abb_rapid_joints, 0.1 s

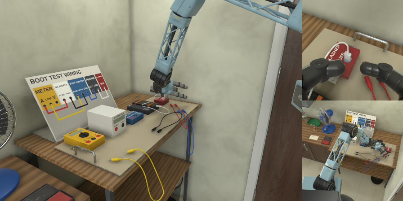R joints 24 60 -11 93 77 -38 61, 680 -600 98, 8 -84 -54, -99 -11 1, 22, tips 0 -24 158, 30 125 156, 0 22 160, -30 125 157. Torso joints 597. Base. Camera 449 606 452, 24 -92 -32, -97 -26 0
MoveAbsJ [23.9,59.7,-10.8,93.5,77.0,-37.6,60.6], vmax, fine, tool0;
g_MoveTo 22.3;
Set_thumb [0.0,-23.8,157.8];
Set_index [30.3,124.8,156.4];
Set_middle [0.0,21.7,160.2];
Set_ring [-30.3,125.1,156.6];
Set_torso [596.7];
Set_base [0.0,0.0,0.0];

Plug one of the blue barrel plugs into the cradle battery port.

MoveAbsJ [28.7,54.2,-9.5,99.5,61.3,-25.5,63.5], vmax, fine, tool0;
g_MoveTo 22.0;
Set_thumb [0.0,-24.0,158.2];
Set_index [30.3,125.5,155.7];
Set_middle [0.0,22.0,160.4];
Set_ring [-30.3,124.9,156.8];
Set_base [-0.1,0.0,0.0];
